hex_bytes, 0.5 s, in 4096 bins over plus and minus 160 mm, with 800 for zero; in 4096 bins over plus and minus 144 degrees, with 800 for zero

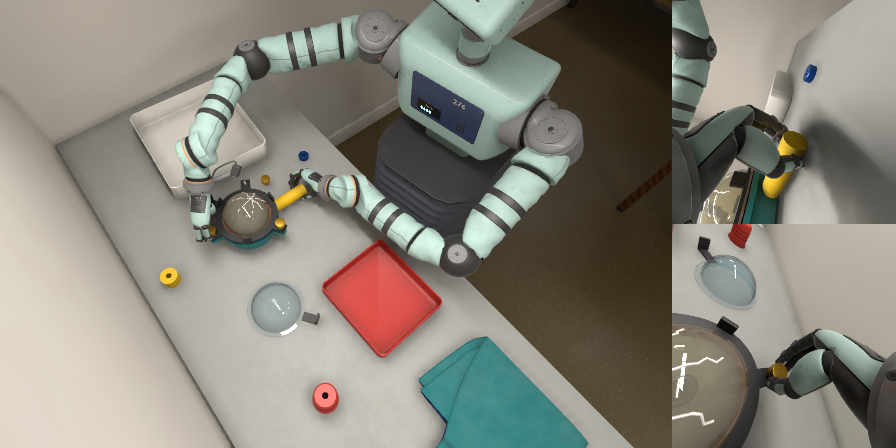R -292 892 471, 0 100 1, -13 1 -99, 19, tips 14 24 104, 17 56 106, 3 55 105. L -93 958 628, -53 85 -1, 57 34 -74, 25, tips 14 -19 104, 19 -56 105, 6 -57 105. Base. Camera 979, 1 88 48, 100 -1 0

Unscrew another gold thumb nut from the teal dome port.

7F67FB7F37F87FD64BF357EC80B7FF8057F37F68008008007FB806802800800800DEA800800800800800800800800800800800800
